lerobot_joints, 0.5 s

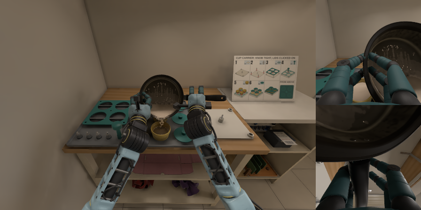R joints 26 6 -24 112 -39 -56 32, 640 -173 608, 97 -21 8, -5 15 99, 0, tips 19 -6 131, 19 7 131, -19 7 130, -19 -6 131. L joints 20 -1 -30 113 -42 -48 128, 613 71 588, 100 1 9, 1 -100 0, 0, tips 19 6 131, 19 -6 130, -19 -6 130, -19 6 130. Torso joints 553. Base. Head 0 34. Camera 143 0 871, 82 0 -57, 0 -100 0
{"right_j1.pos": 26.5, "right_j2.pos": 6.5, "right_j3.pos": -24.1, "right_j4.pos": 112.0, "right_j5.pos": -39.3, "right_j6.pos": -55.8, "right_j7.pos": 32.4, "right_grip.pos": 0, "right_thumb_x.pos": 18.6, "right_thumb_y.pos": -6.4, "right_thumb_z.pos": 131.2, "right_index_x.pos": 18.6, "right_index_y.pos": 6.7, "right_index_z.pos": 130.5, "right_middle_x.pos": -18.6, "right_middle_y.pos": 6.8, "right_middle_z.pos": 130.1, "right_ring_x.pos": -18.6, "right_ring_y.pos": -6.4, "right_ring_z.pos": 130.5, "left_j1.pos": 20.2, "left_j2.pos": -1.2, "left_j3.pos": -30.5, "left_j4.pos": 112.9, "left_j5.pos": -41.9, "left_j6.pos": -48.5, "left_j7.pos": 128.4, "left_grip.pos": 0, "left_thumb_x.pos": 18.8, "left_thumb_y.pos": 6.4, "left_thumb_z.pos": 130.6, "left_index_x.pos": 18.6, "left_index_y.pos": -6.1, "left_index_z.pos": 130.5, "left_middle_x.pos": -18.6, "left_middle_y.pos": -5.7, "left_middle_z.pos": 130.3, "left_ring_x.pos": -18.6, "left_ring_y.pos": 6.4, "left_ring_z.pos": 130.4, "t1.pos": 552.8, "forward.pos": 0.0, "left.pos": 0.0, "turn_left.pos": 0.0, "pan.pos": 0.1, "tilt.pos": 34.3}

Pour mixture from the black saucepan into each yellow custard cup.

{"right_j1.pos": 25.9, "right_j2.pos": 6.1, "right_j3.pos": -24.4, "right_j4.pos": 112.3, "right_j5.pos": -41.2, "right_j6.pos": -55.2, "right_j7.pos": 33.7, "right_grip.pos": 0, "right_thumb_x.pos": 18.6, "right_thumb_y.pos": -2.6, "right_thumb_z.pos": 129.7, "right_index_x.pos": 18.6, "right_index_y.pos": 3.6, "right_index_z.pos": 128.6, "right_middle_x.pos": -18.6, "right_middle_y.pos": 3.4, "right_middle_z.pos": 128.7, "right_ring_x.pos": -18.6, "right_ring_y.pos": -3.3, "right_ring_z.pos": 128.6, "left_j1.pos": 19.3, "left_j2.pos": -1.0, "left_j3.pos": -30.7, "left_j4.pos": 113.0, "left_j5.pos": -44.2, "left_j6.pos": -46.5, "left_j7.pos": 130.0, "left_grip.pos": 0, "left_thumb_x.pos": 19.3, "left_thumb_y.pos": -14.6, "left_thumb_z.pos": 119.4, "left_index_x.pos": 17.6, "left_index_y.pos": 31.0, "left_index_z.pos": 99.4, "left_middle_x.pos": -19.6, "left_middle_y.pos": 30.2, "left_middle_z.pos": 101.8, "left_ring_x.pos": -19.6, "left_ring_y.pos": -30.5, "left_ring_z.pos": 99.4, "t1.pos": 553.0, "forward.pos": 0.0, "left.pos": 0.0, "turn_left.pos": 0.0, "pan.pos": 0.1, "tilt.pos": 34.3}
